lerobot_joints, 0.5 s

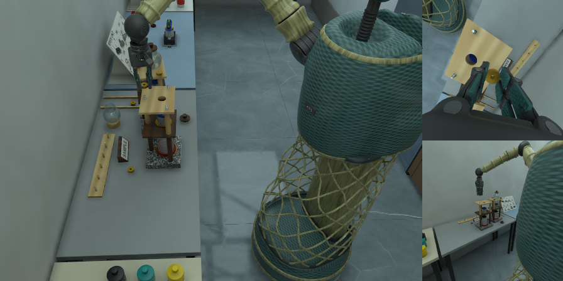R joints 149 38 18 103 -48 -62 -58, 722 -379 1164, 0 1 -100, 99 -13 0, 25. Torso joints 715. Base. Camera 993 786 1972, -32 -65 -69, -91 42 2
{"j1.pos": 148.8, "j2.pos": 38.2, "j3.pos": 17.6, "j4.pos": 102.5, "j5.pos": -48.2, "j6.pos": -61.6, "j7.pos": -58.4, "grip.pos": 22, "t1.pos": 715.5, "forward.pos": 0.0, "left.pos": 0.0, "turn_left.pos": 0.0}

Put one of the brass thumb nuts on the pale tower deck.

{"j1.pos": 147.6, "j2.pos": 38.5, "j3.pos": 16.5, "j4.pos": 102.7, "j5.pos": -49.4, "j6.pos": -59.8, "j7.pos": -58.7, "grip.pos": 13, "t1.pos": 715.5, "forward.pos": 0.0, "left.pos": 0.0, "turn_left.pos": 0.0}
